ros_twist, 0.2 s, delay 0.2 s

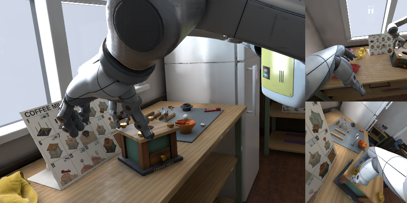R 641 -176 160, 0 0 -100, -70 -72 0, 15, tips 15 28 134, 17 72 136, 7 47 80, -11 43 71. L 582 419 342, -9 -50 -86, -94 33 -10, 104, tips 9 10 133, 25 -112 135, 6 -113 135, -11 -113 131. Base. Camera 514 845 473, 0 -97 -23, -100 2 -8

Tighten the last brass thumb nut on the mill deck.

right_twist: {linear: {x: 0.000, y: 0.000, z: 0.000}, angular: {x: 0.00, y: 0.00, z: 0.00}}
right_gripper: {position: 0.000}
right_thumb: {thumb_x: 0.006, thumb_y: 0.028, thumb_z: -0.013}
right_index: {index_x: 0.008, index_y: -0.023, index_z: -0.011}
right_middle: {middle_x: 0.000, middle_y: 0.000, middle_z: -0.016}
right_ring: {ring_x: 0.000, ring_y: 0.000, ring_z: -0.015}
left_twist: {linear: {x: 0.000, y: 0.000, z: 0.000}, angular: {x: 0.00, y: 0.00, z: 0.00}}
left_gripper: {position: 0.104}
left_thumb: {thumb_x: 0.000, thumb_y: 0.000, thumb_z: 0.000}
left_index: {index_x: 0.000, index_y: 0.000, index_z: 0.000}
left_middle: {middle_x: 0.000, middle_y: 0.000, middle_z: 0.000}
left_ring: {ring_x: 0.000, ring_y: 0.000, ring_z: 0.000}
cmd_vel: {linear: {x: 0.000, y: 0.000}, angular: {z: 0.00}}
